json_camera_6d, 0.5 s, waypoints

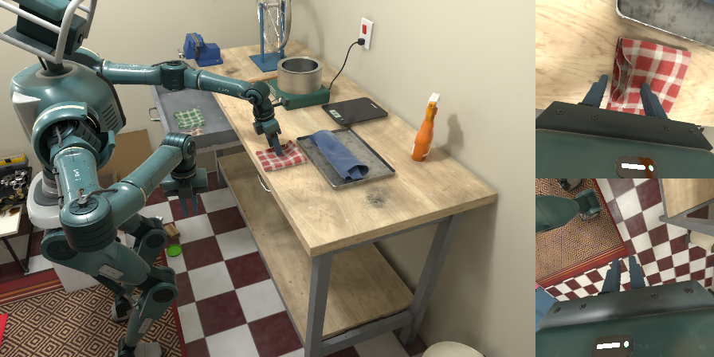R -210 86 1081, 1 79 61, 99 -11 13, 16. L 25 -107 1362, 26 76 59, 34 50 -79, 58. Base. Camera 1647, -1 -79 -61
{"right": {"position": [-0.210, 0.086, 1.081], "rotation": [-0.168, -0.600, 0.782, 0.986, -0.110, 0.127], "gripper": 0.016}, "left": {"position": [0.025, -0.107, 1.362], "rotation": [0.901, -0.414, 0.128, 0.343, 0.502, -0.794], "gripper": 0.058}, "base": [0.000, 0.000, 0.000]}

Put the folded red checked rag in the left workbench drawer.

{"right": {"position": [-0.211, 0.086, 1.081], "rotation": [-0.168, -0.599, 0.783, 0.986, -0.110, 0.127], "gripper": 0.016}, "left": {"position": [0.025, -0.101, 1.367], "rotation": [0.901, -0.414, 0.128, 0.344, 0.502, -0.794], "gripper": 0.058}, "base": [0.000, 0.000, 0.000]}
